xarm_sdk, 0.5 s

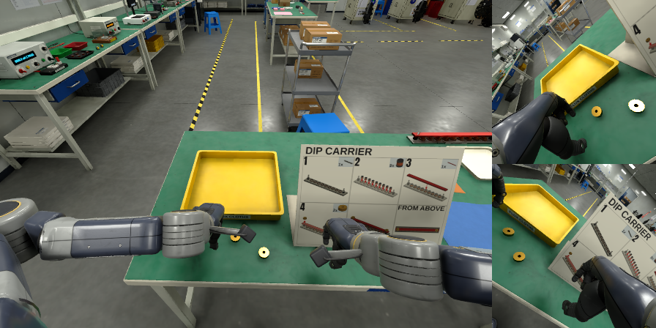R 345 -200 112, 0 1 -100, 100 0 0, 25, tips 15 19 124, 15 73 125, 6 44 73, -10 40 65, -22 39 59. L 405 76 84, 0 0 -100, -100 8 0, 30, tips 15 -15 124, 15 -77 125, 6 -44 74, -10 -40 66, -22 -39 59. Base. Head 0 43. Camera 116 -1 610, 73 0 -68, 0 -100 0
right.set_servo_cartesian([345.2, -199.5, 111.6, -180.0, -0.4, 89.9])
right.set_gripper_position(218)
right.move_thumb(15.1, 18.8, 124.3)
right.move_index(15.5, 73.3, 125.3)
right.move_middle(6.4, 43.6, 73.3)
right.move_ring(-9.7, 40.2, 65.5)
right.move_little(-21.6, 38.9, 58.8)
left.set_servo_cartesian([404.8, 76.1, 84.1, 179.9, 0.1, -94.8])
left.set_gripper_position(265)
left.move_thumb(15.3, -15.2, 124.3)
left.move_index(15.1, -76.6, 125.2)
left.move_middle(6.1, -43.6, 74.0)
left.move_ring(-10.0, -40.3, 66.1)
left.move_little(-21.6, -38.9, 59.4)
base.move(0.0, 0.0, 0.0)
head.move(0.0, 42.9)

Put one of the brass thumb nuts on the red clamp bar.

right.set_servo_cartesian([345.3, -199.7, 111.7, -180.0, -0.4, 89.9])
right.set_gripper_position(252)
right.move_thumb(14.8, 16.7, 124.6)
right.move_index(15.2, 76.3, 125.5)
right.move_middle(6.4, 43.6, 73.5)
right.move_ring(-9.7, 40.1, 66.5)
right.move_little(-21.5, 38.5, 59.4)
left.set_servo_cartesian([433.1, 30.2, 65.8, 180.0, 0.0, -97.2])
left.set_gripper_position(241)
left.move_thumb(14.4, -17.3, 124.9)
left.move_index(14.6, -76.6, 125.8)
left.move_middle(6.1, -43.5, 74.6)
left.move_ring(-10.0, -40.4, 66.5)
left.move_little(-21.1, -38.9, 60.0)
base.move(-0.1, 0.1, 0.0)
head.move(0.1, 43.0)
